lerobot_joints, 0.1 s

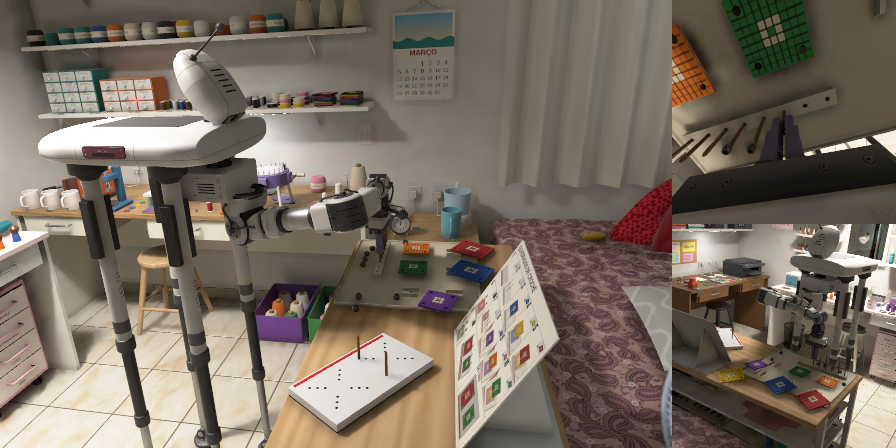R joints 22 104 -89 119 102 -84 96, 574 264 71, 0 0 -100, 0 -100 0, 5. Torso joints 555. Base. Camera 923 -1232 723, -30 89 -34, 95 30 -5
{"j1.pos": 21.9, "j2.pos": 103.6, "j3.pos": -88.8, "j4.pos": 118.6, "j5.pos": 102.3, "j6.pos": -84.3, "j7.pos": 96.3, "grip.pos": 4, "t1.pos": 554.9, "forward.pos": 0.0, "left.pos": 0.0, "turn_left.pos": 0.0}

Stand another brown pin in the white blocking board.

{"j1.pos": 21.9, "j2.pos": 103.9, "j3.pos": -88.2, "j4.pos": 118.4, "j5.pos": 102.8, "j6.pos": -84.7, "j7.pos": 96.2, "grip.pos": 0, "t1.pos": 554.9, "forward.pos": 0.0, "left.pos": -0.1, "turn_left.pos": 0.0}
